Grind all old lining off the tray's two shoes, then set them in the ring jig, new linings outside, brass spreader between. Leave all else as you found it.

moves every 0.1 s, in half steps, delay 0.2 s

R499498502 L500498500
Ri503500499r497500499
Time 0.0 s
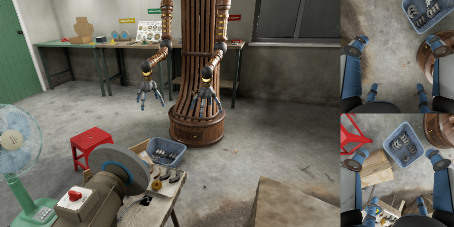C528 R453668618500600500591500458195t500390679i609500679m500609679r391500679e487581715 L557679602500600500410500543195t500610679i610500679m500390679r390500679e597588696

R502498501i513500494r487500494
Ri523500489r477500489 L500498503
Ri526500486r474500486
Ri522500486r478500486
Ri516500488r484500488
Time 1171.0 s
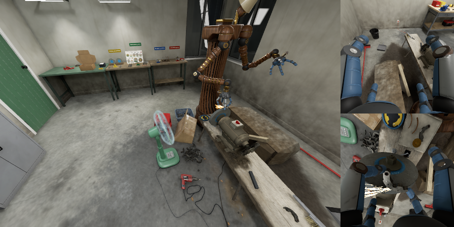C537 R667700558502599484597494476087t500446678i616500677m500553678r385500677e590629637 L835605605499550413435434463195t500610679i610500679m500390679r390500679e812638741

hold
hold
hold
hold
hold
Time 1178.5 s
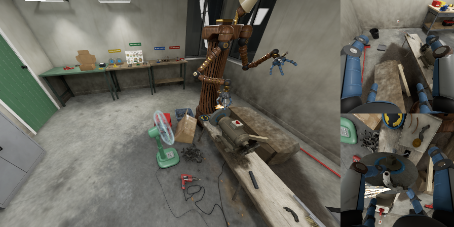C537 R667700558502599484597494476087t500446678i616500677m500553678r385500677e590629637 L835605605499550413435434463195t500610679i610500679m500390679r390500679e812638741

hold
hold
hold
hold
hold
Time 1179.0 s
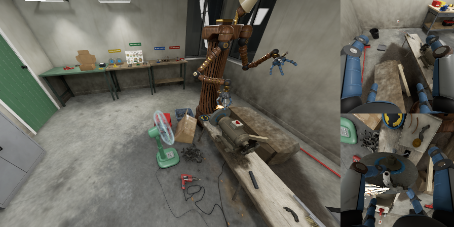C537 R667700558502599484597494476087t500446678i616500677m500553678r385500677e590629637 L835605605499550413435434463195t500610679i610500679m500390679r390500679e812638741

hold
hold
hold
hold
hold
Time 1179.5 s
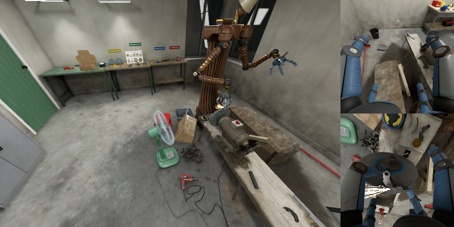C537 R667700558502599484597494476087t500446678i616500677m500553678r385500677e590629637 L835605605499550413435434463195t500610679i610500679m500390679r390500679e812638741

hold
hold
hold
hold
hold
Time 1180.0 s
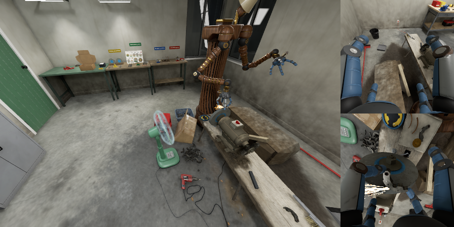C537 R667700558502599484597494476087t500446678i616500677m500553678r385500677e590629637 L835605605499550413435434463195t500610679i610500679m500390679r390500679e812638741

hold
hold
hold
hold
hold
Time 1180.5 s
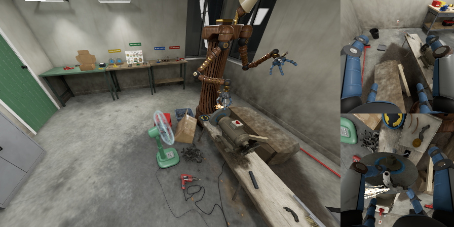C537 R667700558502599484597494476087t500446678i616500677m500553678r385500677e590629637 L835605605499550413435434463195t500610679i610500679m500390679r390500679e812638741

hold
hold
hold
hold
hold
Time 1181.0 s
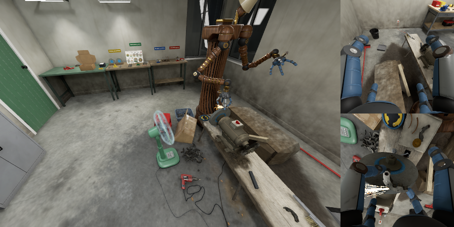C537 R667700558502599484597494476087t500446678i616500677m500553678r385500677e590629637 L835605605499550413435434463195t500610679i610500679m500390679r390500679e812638741

hold
hold
hold
R503500508
R499500517
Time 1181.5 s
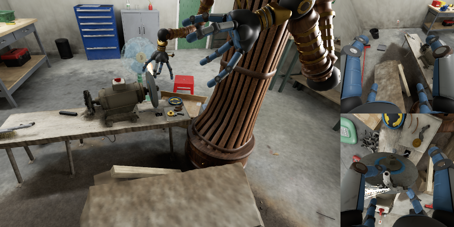C537 R480638556484599498474494404087t500446678i616500677m500553678r385500677e561567631 L523543386413550503464434566195t500610679i610500679m500390679r390500679e660576407

R515500501
Rt500531488m502461484
hold
Rm504461484
hold
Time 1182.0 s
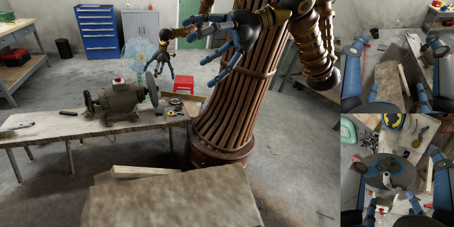C537 R483637556483599498475493404087t500446678i616500677m496553678r385500677e563566632 L523543386413550503464434566195t500610679i610500679m500390679r390500679e660576407

hold
hold
hold
hold
hold
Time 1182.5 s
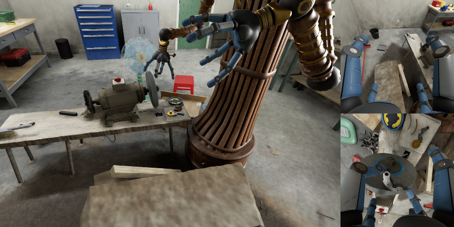C537 R483637556483599498474493404087t500447678i616500677m499554678r385500677e564566632 L523543386413550503464434566195t500610679i610500679m500390679r390500679e660576407

hold
hold
hold
hold
hold
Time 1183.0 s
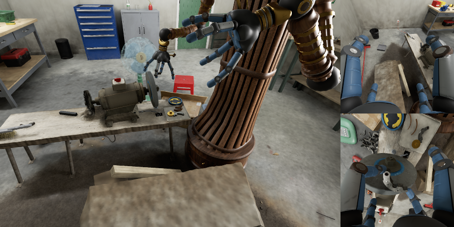C537 R483637556483599498474493404087t500447678i616500677m499554678r385500677e564566632 L523543386413550503464434566195t500610679i610500679m500390679r390500679e660576407

hold
hold
hold
hold
hold
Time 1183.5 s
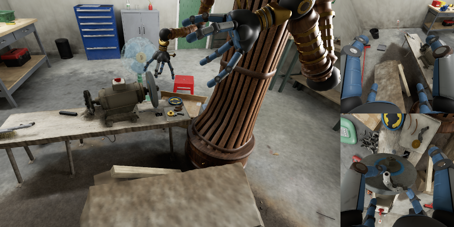C537 R483637556483599498474493404087t500447678i616500677m499554678r385500677e564566632 L523543386413550503464434566195t500610679i610500679m500390679r390500679e660576407

hold
hold
hold
hold
hold
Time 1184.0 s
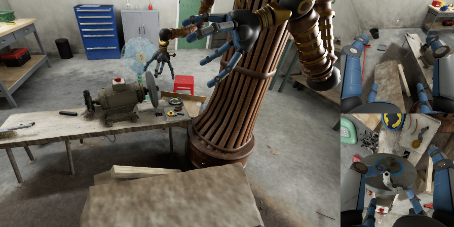C537 R483637556483599498474493404087t500447678i616500677m499554678r385500677e564566632 L523543386413550503464434566195t500610679i610500679m500390679r390500679e660576407

Rt500531489m502460484
hold
hold
hold
hold
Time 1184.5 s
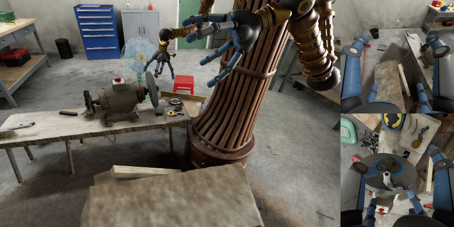C537 R483637556483599498474493404087t500447678i616500677m501554678r385500677e564566632 L523543386413550503464434566195t500610679i610500679m500390679r390500679e660576407

hold
hold
hold
hold
Rm499460484
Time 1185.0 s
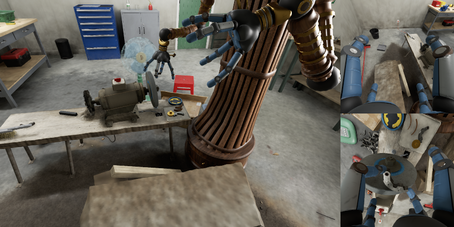C537 R483637556483599498474493404087t500447678i616500677m501554678r385500677e564566632 L523543386413550503464434566195t500610679i610500679m500390679r390500679e660576407

hold
hold
hold
hold
hold
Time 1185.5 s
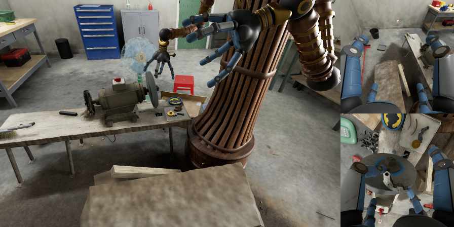C537 R483637556483599498474493404087t500447678i616500677m500554678r385500677e564566632 L523543386413550503464434566195t500610679i610500679m500390679r390500679e660576407

hold
hold
hold
hold
hold
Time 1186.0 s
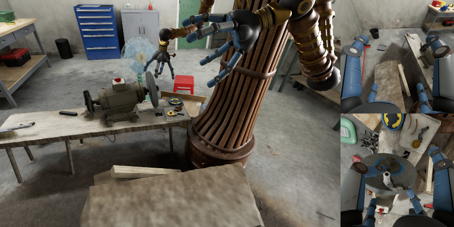C537 R483637556483599498474493404087t500447678i616500677m500554678r385500677e564566632 L523543386413550503464434566195t500610679i610500679m500390679r390500679e660576407

hold
hold
hold
hold
hold
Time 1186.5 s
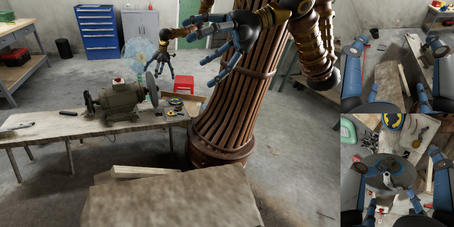C537 R483637556483599498474493404087t500447678i616500677m500554678r385500677e564566632 L523543386413550503464434566195t500610679i610500679m500390679r390500679e660576407

hold
hold
hold
hold
hold
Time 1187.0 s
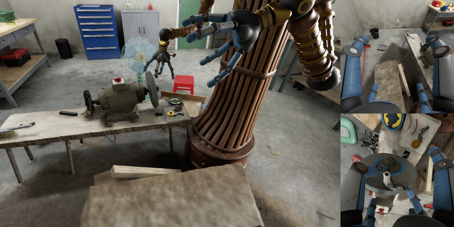C537 R483637556483599498474493404087t500447678i616500677m500554678r385500677e564566632 L523543386413550503464434566195t500610679i610500679m500390679r390500679e660576407

R502510489506494487500
R502520476511490473500
R498526465512486462500
R495526462511486460500
R497516474508490474500
